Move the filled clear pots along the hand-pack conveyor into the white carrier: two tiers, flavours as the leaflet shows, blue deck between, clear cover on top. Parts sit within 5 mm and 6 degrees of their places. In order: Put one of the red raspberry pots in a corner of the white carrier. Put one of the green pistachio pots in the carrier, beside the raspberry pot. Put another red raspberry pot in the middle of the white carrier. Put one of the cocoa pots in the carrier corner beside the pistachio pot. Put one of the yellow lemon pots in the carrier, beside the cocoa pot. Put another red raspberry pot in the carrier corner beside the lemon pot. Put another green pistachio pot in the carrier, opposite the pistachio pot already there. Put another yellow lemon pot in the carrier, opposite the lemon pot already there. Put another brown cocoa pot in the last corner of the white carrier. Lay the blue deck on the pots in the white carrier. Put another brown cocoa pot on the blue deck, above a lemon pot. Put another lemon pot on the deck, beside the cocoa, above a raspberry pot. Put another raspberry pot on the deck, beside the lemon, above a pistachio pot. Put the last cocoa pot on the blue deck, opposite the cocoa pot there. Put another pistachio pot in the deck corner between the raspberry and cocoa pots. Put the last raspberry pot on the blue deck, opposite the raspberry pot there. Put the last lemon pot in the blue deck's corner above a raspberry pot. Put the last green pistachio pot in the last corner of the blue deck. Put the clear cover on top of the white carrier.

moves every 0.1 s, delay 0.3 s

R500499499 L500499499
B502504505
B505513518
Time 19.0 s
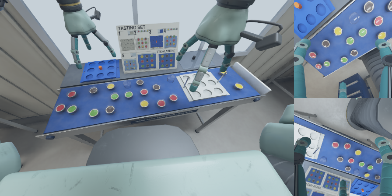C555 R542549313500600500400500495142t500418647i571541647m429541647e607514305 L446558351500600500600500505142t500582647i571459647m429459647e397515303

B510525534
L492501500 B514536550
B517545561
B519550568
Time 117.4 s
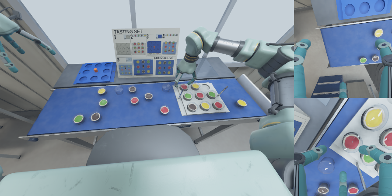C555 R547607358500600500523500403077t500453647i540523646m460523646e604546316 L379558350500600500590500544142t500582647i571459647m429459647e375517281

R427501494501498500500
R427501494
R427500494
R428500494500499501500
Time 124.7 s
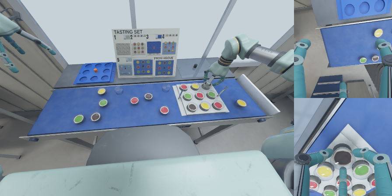C555 R602614359500600500526500404048t500467646i528516646m472516646e628547293 L379559350500600500590500544142t500582647i571459647m429459647e374517281

R500499499
R499501498
R499504498
R499506498
R500506499
R500506499
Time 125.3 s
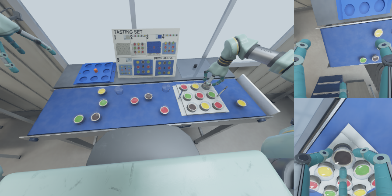C555 R602614359500600500526500404048t500467646i528516646m472516646e628548294 L379559350500600500590500544142t500582647i571459647m429459647e374517281

R500505499
R500504499
R500502499
R500501499
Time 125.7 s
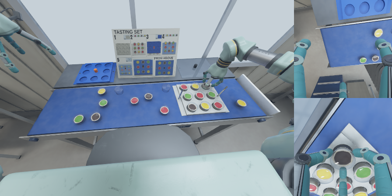C555 R602617359500600500526500404048t500467646i528516646m472516646e627549294 L379559350500600500590500544142t500582647i571459647m429459647e374517281

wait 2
R500500499t500510497i489492496m511493496
R500499499t500503499i496497499m504498499
Rt500499500i501500500m499500500
Rt500498500i502501500m498501500
R500495499t500497500i503502500m497501500
R500489498t500496500i503502500m497502500
R498477496t500488500i510506500m490506500
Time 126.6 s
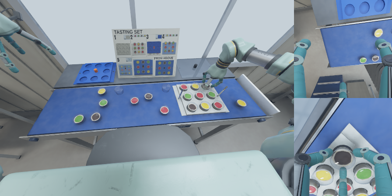C555 R602617359500600500526500404052t500466646i529517646m471517646e627549294 L379559350500600500590500544142t500582647i571459647m429459647e374517281

R496467491i509505501
R491458481m492504501
R485455469i504502501
R480455458t500499501i502501500
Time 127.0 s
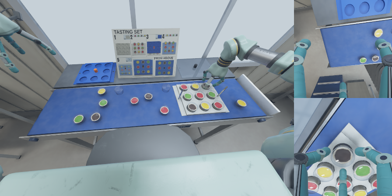C555 R601612359500600500526500404070t500456646i537521646m463521646e628547293 L379559350500600500590500544142t500582647i571459647m429459647e374517281

R477459452499500500500m499501500
R478465454
R480471460
R485479469
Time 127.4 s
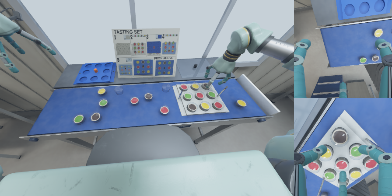C555 R595597346500600501526501404078t500453647i540523647m459523647e632542287 L379559350500600500590500544142t500582647i571459647m429459647e374517281

R490485478
hold
R497495494
hold
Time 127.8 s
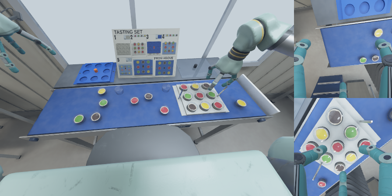C555 R590591338500600500526500404078t500453647i541523647m459524647e634539283 L379559350500600500590500544142t500582647i571459647m429459647e374517282

hold
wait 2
B500503502
B502513510
B503526521
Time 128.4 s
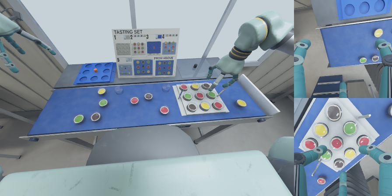C555 R589590336500600500526500404078t500453647i541523647m459524647e634539282 L379559350500600500590500544142t500582647i571459647m429459647e374517281

B505540531
B505550538
B506557543
B506559546
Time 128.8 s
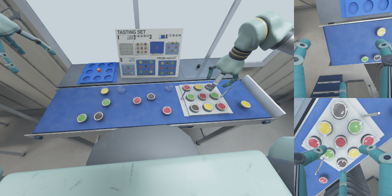C555 R587591337499600500526500404078t500453647i541523647m459524647e630539283 L377558350499600500590501544142t500582647i571459647m429459647e371517282

B506558545
B505552540
B504543533
B503531524
